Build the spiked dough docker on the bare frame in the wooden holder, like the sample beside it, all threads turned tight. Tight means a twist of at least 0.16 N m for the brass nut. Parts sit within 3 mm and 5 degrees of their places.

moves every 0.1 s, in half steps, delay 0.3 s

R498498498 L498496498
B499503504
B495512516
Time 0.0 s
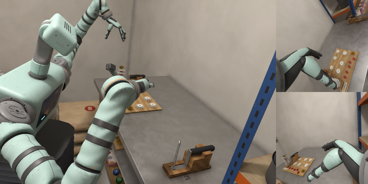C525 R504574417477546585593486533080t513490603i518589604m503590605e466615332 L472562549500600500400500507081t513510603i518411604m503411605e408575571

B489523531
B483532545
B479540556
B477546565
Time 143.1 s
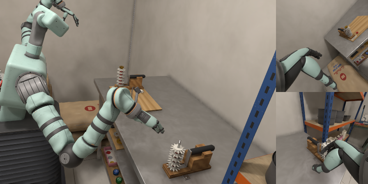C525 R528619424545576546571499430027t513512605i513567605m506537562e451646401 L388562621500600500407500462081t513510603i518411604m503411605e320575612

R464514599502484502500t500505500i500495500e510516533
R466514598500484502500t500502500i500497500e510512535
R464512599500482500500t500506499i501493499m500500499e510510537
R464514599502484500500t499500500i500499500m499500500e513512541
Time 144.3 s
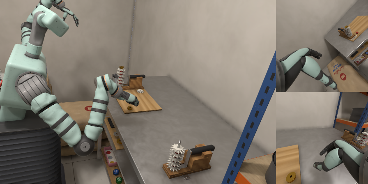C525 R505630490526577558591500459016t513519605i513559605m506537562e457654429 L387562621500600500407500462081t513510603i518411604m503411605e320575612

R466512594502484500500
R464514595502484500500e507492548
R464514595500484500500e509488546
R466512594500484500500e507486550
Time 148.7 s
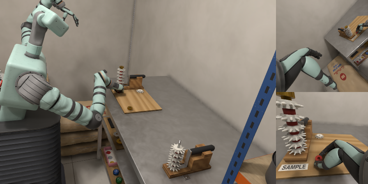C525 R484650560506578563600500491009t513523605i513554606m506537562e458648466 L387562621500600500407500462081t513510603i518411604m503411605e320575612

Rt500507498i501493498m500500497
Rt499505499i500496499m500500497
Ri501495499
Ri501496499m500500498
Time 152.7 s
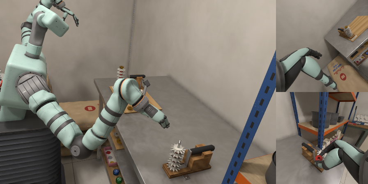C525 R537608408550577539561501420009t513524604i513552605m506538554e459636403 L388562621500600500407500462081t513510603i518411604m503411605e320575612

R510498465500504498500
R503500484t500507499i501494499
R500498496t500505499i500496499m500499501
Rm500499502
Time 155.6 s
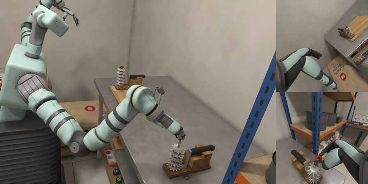C525 R548609399551578537559500419009t513524605i513553606m506537556e462630401 L388562621500600500407500462081t513510603i518411604m503411605e320575612

R498512500
R498512500
R498514500
R498512498
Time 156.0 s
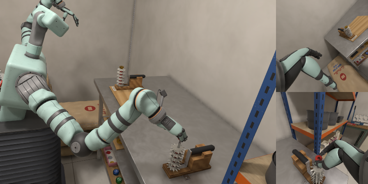C525 R550612400551578537559500419009t513524605i513553606m506537556e461632401 L388562621500600500407500462081t513510603i518411604m503411605e320575612

R498512498
R498512500
R498514500
R498516500
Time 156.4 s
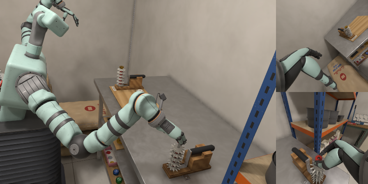C525 R550616400551578537559500419009t513524605i513553606m506537556e459635401 L388562621500600500407500462081t513510603i518411604m503411605e320575612

R498516498
R498514498t500503499i500496499
Rt500501500i500499500
R496500500t500499500i500501500
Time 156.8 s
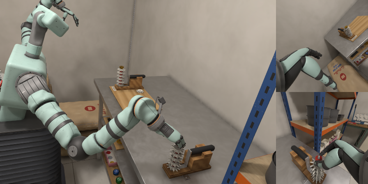C525 R550620400551578537559500419009t513524605i513553606m506537556e458637401 L388562621500600500407500462081t513510603i518411604m503411605e320575612

Rt500499500i500502500
Rt500498500i500502500
Rt500498500i500503500
Rt500495500i500507500m500500501
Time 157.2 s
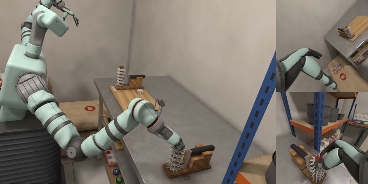C525 R549622400551578537559500419010t513523605i513554606m506537556e457638401 L387562621500600500407500462081t513510603i518411604m503411605e320575612

Rt500495500i500509500m500499503
Ri500506500m500499504
Ri500502500m499500504
hold
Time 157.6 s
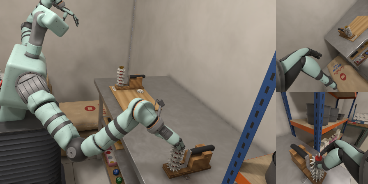C525 R549622400551578537559500419016t513520605i513559606m506537557e457638401 L388562621500600500407500462081t513510603i518411604m503411605e320575612

Ri500499500m500500502
Rm500500501
hold
Rt499500500
R498494498
R487478491
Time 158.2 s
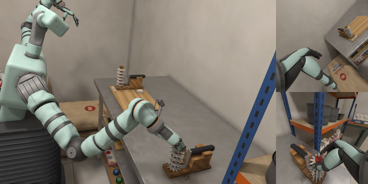C525 R549622400551578537559500419020t513517605i513562606m505536562e457638401 L388562621500600500407500462081t513510603i518411604m503411605e320575612

R473460488
R452458501500498498500
R439466524500494500500
R454486557502488500500
R473504586502484500500
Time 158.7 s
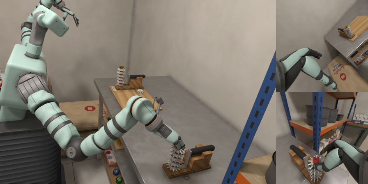C525 R546617398551578537559500419020t512517605i513562606m505536562e457637400 L388562621500600500407500462081t513510603i518411604m503411605e320575612

R484514599500482502500
R487514605500482502500
R487514605502484500500
R485514603502484500500
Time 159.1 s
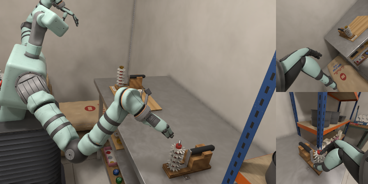C525 R537615413548577542566500425020t512517605i513562606m505536562e457642404 L387562621500600500407500462081t513510603i518411604m503411605e320575612

R485514603502484500500
R487514603502484500500
R487514603502484500500
R487514601502484500500
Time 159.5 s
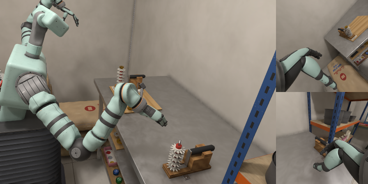C525 R534619436542577547575500433020t512517605i513562606m505537562e458646412 L388562621500600500407500462081t513510603i518411604m503411605e320575612

R487514601502486500500
R485512601502486500500
R485514601500484500500
R487514601502484500500
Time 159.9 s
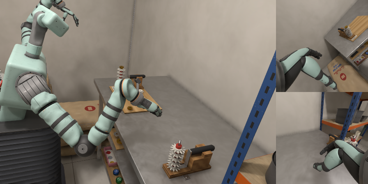C525 R531623459537577552582500442020t512517605i513562606m505537562e460648422 L388562621500600500407500462081t513510603i518411604m503411605e320575612

R487514601502484500500
R486514599502484500500
R486512599502486500500
R486514599502486500500e509492544
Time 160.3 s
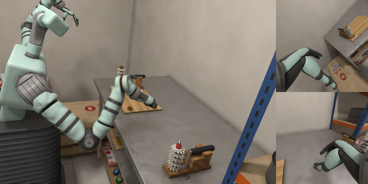C525 R528627483531577556588500452020t512517605i513562606m505537562e462650434 L387562621500600500407500462081t513510603i518411604m503411605e320575612

R486514599502484500500
R486514599502484500500
R486512599502486500500
R487514601502486500500
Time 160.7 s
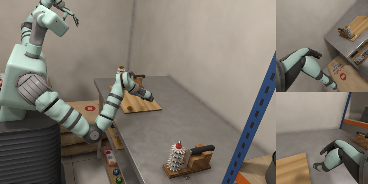C525 R525630506524576560592500462020t512517605i513562606m505536562e463648444 L387562621500600500407500462081t513510603i518411604m503411605e320575612

R489514601502484498500e507478548
R488514599500484498500e507474546
R488514597502486500500e503472552
R488512597502486500500e501470554
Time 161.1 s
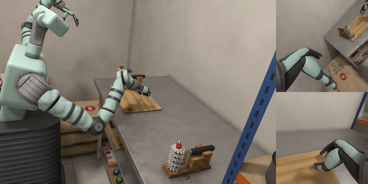C525 R522634529517576562596501472020t512517605i513562606m505537562e464645456 L387562621500600500407500462081t513510603i518411604m503411605e320575612

R488510587502488500500e499470550
R491508571502490500500
R493506551502492500500
R496504532502494500500
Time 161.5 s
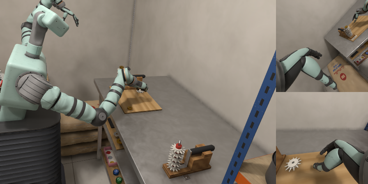C525 R520638552511576564599500483020t512517605i513562606m505537562e464639468 L387562621500600500407500462081t513510603i518411604m503411605e320575612

R497500514
R500496502
hold
hold
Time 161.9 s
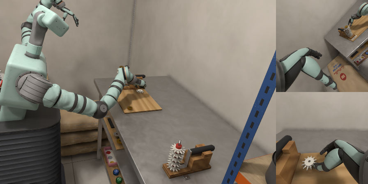C525 R518640563507576565599500489020t512517605i513562606m505537562e464636473 L387562621500600500407500462081t513510603i518411604m503411605e320575612

hold
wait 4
R500496494
hold
hold
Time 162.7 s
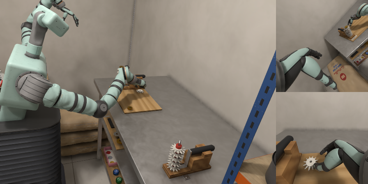C525 R518640563507575565599500489020t512517605i513562606m505537562e464635473 L387562621500600500407500462081t513510603i518411604m503411605e320575612

hold
R501506514500498500500e507484508
R502518530e509472513
R504522532e503476520
R502520524
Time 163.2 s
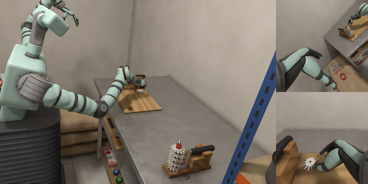C525 R519640563507575565599500489020t512517605i513562606m505537562e464634473 L387562621500600500407500462081t513510603i518411604m503411605e320575612

R501518514
R500516504
R498516500500498500500
R498516498
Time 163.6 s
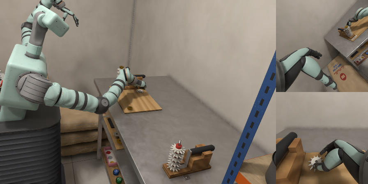C525 R520645570507576565599500489020t512517605i513562606m505537562e464631477 L388562621500600500407500462081t513510603i518411604m503411605e320575612

R498508496
hold
hold
R500500498t499503500i499496500
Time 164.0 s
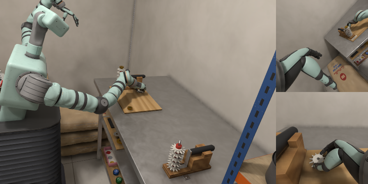C525 R520649570506576565600500490020t513517605i513562606m505537562e464632477 L387562621500600500407500462081t513510603i518411604m503411605e320575612

Ri500497499
Rt499507499i500493499m500500499
Rt500509498i501491498m500500497
Rt499509498
Rm500500497
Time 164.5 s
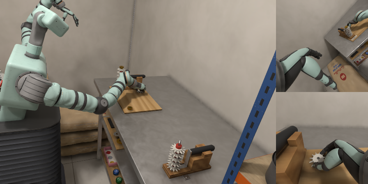C525 R520649570506576565600500490018t514518605i513561605m505537562e464633477 L387562621500600500407500462081t513510603i518411604m503411605e320575612

Rm500500497
hold
hold
R500496498m500500497
R500494498
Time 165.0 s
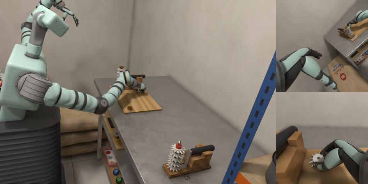C525 R520649570506576565600500490016t514519604i513560605m505537557e464633477 L387562621500600500407500462081t513510603i518411604m503411605e320575612

R498488496
R498478494t500505499i500495499m500501499
R499460488t501503499i500496499m500501501
R500444474500502500500m500500502
R504448444500508500500
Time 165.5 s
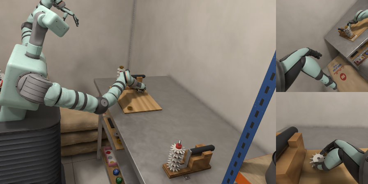C525 R520647570506576565600500490016t513519604i513560605m505537554e464632477 L388562621500600500407500462081t513510603i518411604m503411605e320575612

R509460417500514500500t500505500e515518449
R510470401500516500500e512524441
R511474395500516500500t500506499i500495499e508528439
R511476393500514500500t501507499i501494499e504526440
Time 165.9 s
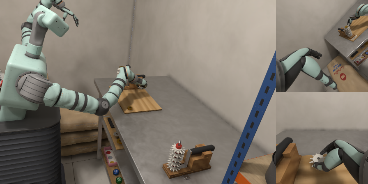C525 R521638562509576565599500486017t513518604i513559605m505537556e466632473 L387562621500600500407500462081t513510603i518411604m503411605e320575612

R511478393500514500500i501493499m500500499e502522442
R511478393500516500500t501508499i501492499e502518444
R511478393498516500500m500501498e501516446
R511478393498516500500t500508498e499512448
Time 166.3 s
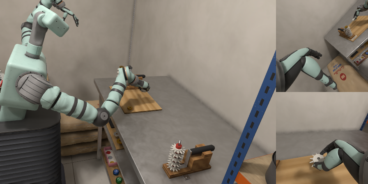C525 R524632536517575564596500474016t514519605i513559605m505537556e468639456 L387562621500600500407500462081t513510603i518411604m503411605e320575612

R511476393500516500500e499510448
R511476393500516500500e497508448
R511478393500516502500e497504450
R511476393500516502500e497502450
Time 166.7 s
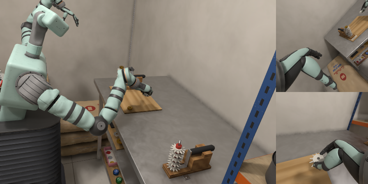C525 R527627513525575561593500462016t514519605i513559605m505538554e467643444 L387562621500600500407500462081t513510603i518411604m503411605e320575612

R511476393498516500500e495500450
R511478393498516500500e495498448
R511476393500516500500
R511476393500516500500
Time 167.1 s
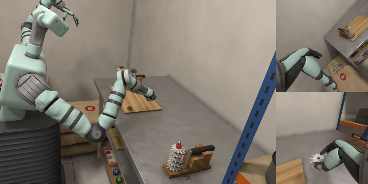C525 R529623493531575558588500453016t513519604i513559605m505538554e467644435 L387562621500600500407500462081t513510603i518411604m503411605e320575612

R513476395500516500500
R511476395500516500500
R511476395498516500500t501506499i501493499m500500499
R511476395498516500500t501507499
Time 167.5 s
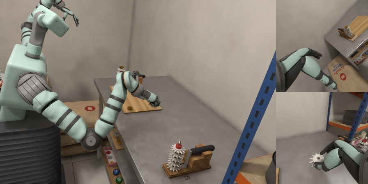C525 R533618466538575554581500442016t513519604i513559605m505538554e465643421 L388562621500600500407500462081t513510603i518411604m503411605e320575612

R509476395500516500500
R509476395500516500500t500506499i500494499m500500501
R511476397498518500500t500507499
R511478397500522500500i501492498
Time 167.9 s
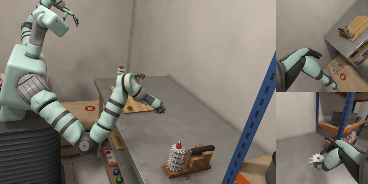C525 R535613443544575549574500433017t514519604i513559606m505538553e462640411 L388562621500600500407500462081t513510603i518411604m503411605e320575612

R509480397500524500500t500508498
R509482397498516500500m500500499
R511484397498508498500
R510490405
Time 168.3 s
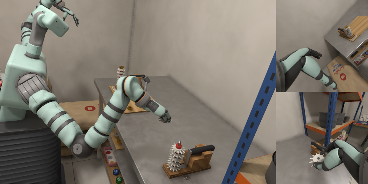C525 R538609420551575542563501422017t514519605i513559605m505538554e460636403 L388562621500600500407500462081t513510603i518411604m503411605e320575612

R507496417500504500500
R506498439
R504498464
R501496484t501507499i501494499
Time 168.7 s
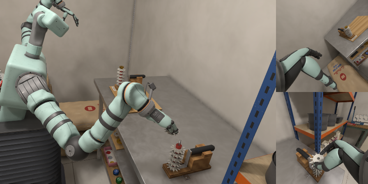C525 R541607399552575540560500420017t513519604i513559605m505538553e457632396 L388562620500600500407500462081t513510603i518411604m503411605e320575612

Rt500504499i500496499m500500501
Rm500499502
R496498500m500499503
hold
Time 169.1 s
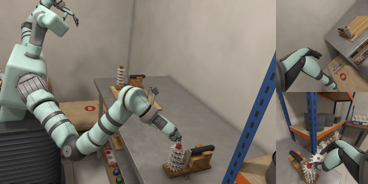C525 R542607394552576539559500420017t514519604i513559605m505538553e457631395 L388562621500600500407500462081t513510603i518411604m503411605e320575612

hold
hold
hold
hold
hold
